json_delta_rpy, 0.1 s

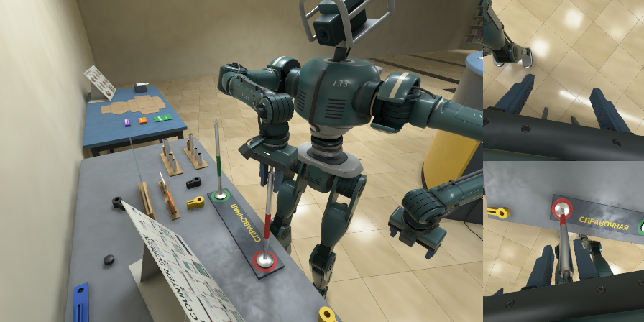R 474 79 334, -2 -2 -100, 10 -99 2, 30. L 230 400 167, -44 7 -90, 17 99 0, 82. Base. Camera 895 388 721, -61 -60 -52, -70 71 0

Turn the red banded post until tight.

{"right": {"position": {"x": 0.5, "y": -0.6, "z": -0.1}, "rotation": {"roll": 0.4, "pitch": 0.4, "yaw": 11.9}}}
